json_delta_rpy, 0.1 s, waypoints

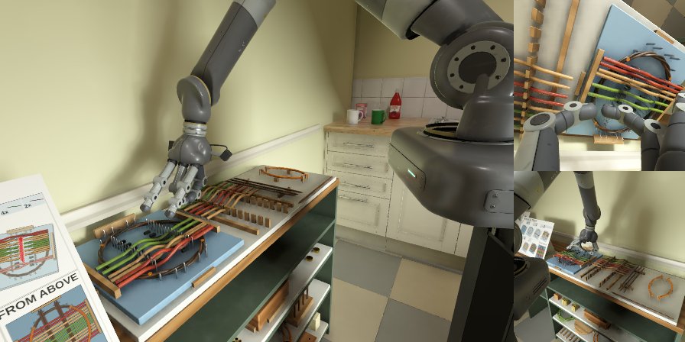R 628 -80 101, 13 20 -97, 6 98 21, 5, tips 0 -15 158, 30 124 157, 0 13 160, -30 125 157. Base. Camera 309 518 390, 20 -93 -31, -98 -20 -4

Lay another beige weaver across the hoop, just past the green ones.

{"arm": {"position": {"x": -28.4, "y": -58.2, "z": -0.3}, "rotation": {"roll": 0.0, "pitch": 1.2, "yaw": -34.7}, "grip": 0.04, "thumb": {"thumb_x": 0.0, "thumb_y": -0.5, "thumb_z": 0.2}, "index": {"index_x": 0.0, "index_y": 0.1, "index_z": 0.3}, "middle": {"middle_x": 0.0, "middle_y": 0.1, "middle_z": -0.1}, "ring": {"ring_x": 0.0, "ring_y": 0.9, "ring_z": 0.0}}}
